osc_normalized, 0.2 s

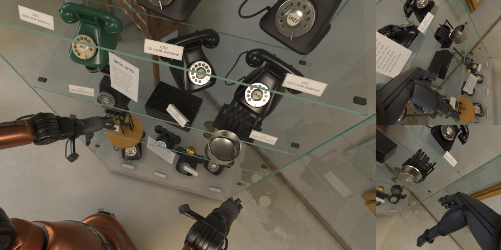R 584 -192 271, 0 0 -100, 100 0 0, 81, tips 13 -10 103, 18 89 104, 3 90 105, -11 90 102. L 429 248 238, 0 0 -100, -100 0 0, 81, tips 13 10 103, 18 -89 104, 3 -89 105, -11 -90 102. Camera 428 -142 1064, 29 27 -92, 78 -62 7

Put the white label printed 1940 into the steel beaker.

[-0.004, -0.001, -0.083, 0.000, 0.000, 0.000, -1.00, 0.000, 0.000, 0.000, 0.000, 0.000, 0.000, 0.000, 0.000, 0.000, 0.000, 0.000, 0.000, 0.002, 0.000, -0.082, 0.000, 0.000, 0.000, -1.00, 0.000, 0.000, 0.000, 0.000, 0.000, 0.000, 0.000, 0.000, 0.000, 0.000, 0.000, 0.000]
